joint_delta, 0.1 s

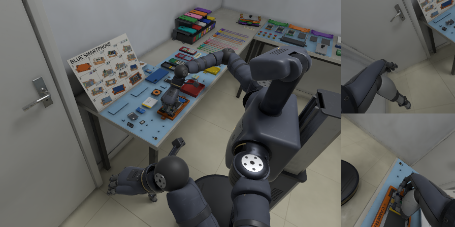R joints 90 56 -93 113 107 -54 -27, 456 -134 29, -4 1 -100, 20 98 0, 4, tips 18 32 107, 18 58 109, 7 44 65, -10 41 58, -21 41 53. L joints 85 101 -48 127 96 -86 29, 365 405 219, 0 0 -100, -100 0 0, 96, tips 15 12 123, 21 -106 124, 4 -106 125, -13 -107 122, -28 -104 102. Torso joints 544. Base. Camera 203 635 800, 23 -68 -69, -93 -37 7

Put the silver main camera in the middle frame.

R498497501498501499495496t500504498i501494497m500500500r499500500l500500500 B500500500
